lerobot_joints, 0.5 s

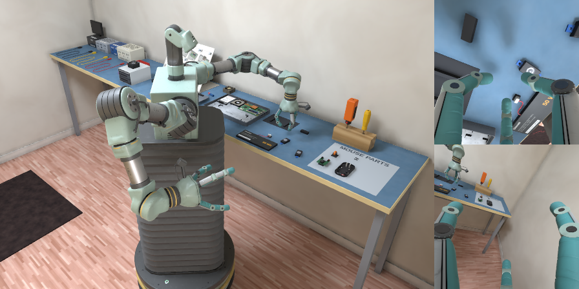R joints 32 136 -108 118 15 96 85, 177 -487 1099, 88 47 -8, 47 -88 -4, 142, tips 0 -82 147, 71 41 147, -71 41 147. L joints 89 38 -96 87 -121 100 -62, 550 230 889, -1 0 -100, 16 -99 0, 51, tips 0 35 146, 29 -17 145, -29 -17 146. Torso joints 346. Base. Camera 137 -1358 1788, 3 84 -53, 100 -4 -1
{"right_j1.pos": 31.9, "right_j2.pos": 135.9, "right_j3.pos": -107.9, "right_j4.pos": 118.1, "right_j5.pos": 14.8, "right_j6.pos": 96.0, "right_j7.pos": 84.8, "right_grip.pos": 100, "right_thumb_x.pos": 0.0, "right_thumb_y.pos": -81.8, "right_thumb_z.pos": 146.7, "right_index_x.pos": 70.7, "right_index_y.pos": 40.8, "right_index_z.pos": 146.7, "right_middle_x.pos": -70.7, "right_middle_y.pos": 40.8, "right_middle_z.pos": 146.7, "left_j1.pos": 89.0, "left_j2.pos": 38.4, "left_j3.pos": -96.4, "left_j4.pos": 87.2, "left_j5.pos": -120.9, "left_j6.pos": 99.7, "left_j7.pos": -62.4, "left_grip.pos": 36, "left_thumb_x.pos": 0.0, "left_thumb_y.pos": 34.6, "left_thumb_z.pos": 145.9, "left_index_x.pos": 28.6, "left_index_y.pos": -16.7, "left_index_z.pos": 145.5, "left_middle_x.pos": -28.5, "left_middle_y.pos": -16.6, "left_middle_z.pos": 145.6, "t1.pos": 346.0, "forward.pos": 0.0, "left.pos": 0.0, "turn_left.pos": 0.0}

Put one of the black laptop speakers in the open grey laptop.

{"right_j1.pos": 31.9, "right_j2.pos": 135.9, "right_j3.pos": -107.9, "right_j4.pos": 118.1, "right_j5.pos": 14.8, "right_j6.pos": 96.0, "right_j7.pos": 84.8, "right_grip.pos": 100, "right_thumb_x.pos": 0.0, "right_thumb_y.pos": -81.8, "right_thumb_z.pos": 146.7, "right_index_x.pos": 70.7, "right_index_y.pos": 40.8, "right_index_z.pos": 146.7, "right_middle_x.pos": -70.7, "right_middle_y.pos": 40.8, "right_middle_z.pos": 146.8, "left_j1.pos": 85.0, "left_j2.pos": 37.9, "left_j3.pos": -89.7, "left_j4.pos": 88.7, "left_j5.pos": -127.1, "left_j6.pos": 105.5, "left_j7.pos": -10.1, "left_grip.pos": 39, "left_thumb_x.pos": 0.0, "left_thumb_y.pos": 35.9, "left_thumb_z.pos": 146.9, "left_index_x.pos": 31.2, "left_index_y.pos": -18.1, "left_index_z.pos": 146.5, "left_middle_x.pos": -31.1, "left_middle_y.pos": -18.0, "left_middle_z.pos": 146.4, "t1.pos": 346.0, "forward.pos": 0.0, "left.pos": 0.0, "turn_left.pos": 0.0}
